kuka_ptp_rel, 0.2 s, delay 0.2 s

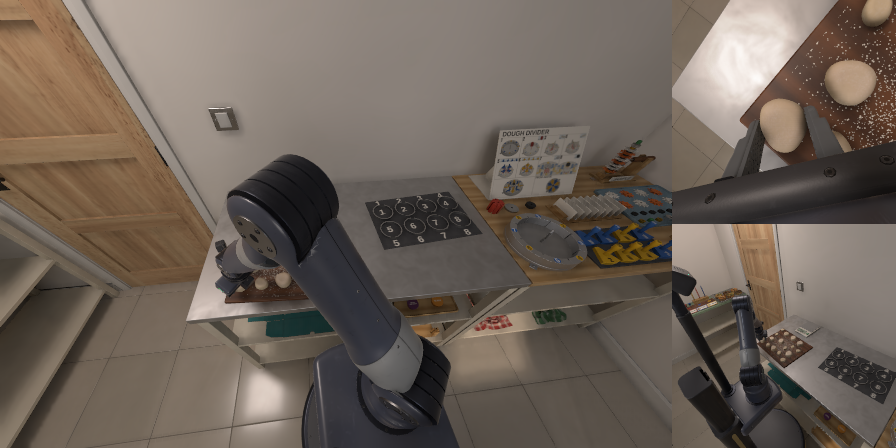R joints -48 41 96 1 20 -2, 398 384 57, 25 29 -92, 76 -65 0, 44. Torso joints 543. Base. Head -10 48. Camera 18 141 706, 66 -12 -74, -18 -98 0

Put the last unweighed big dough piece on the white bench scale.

PTP_REL {A1 5.64, A2 1.21, A3 -3.86, A4 3.99, A5 3.20, A6 -8.61}
GRIP(43.4)
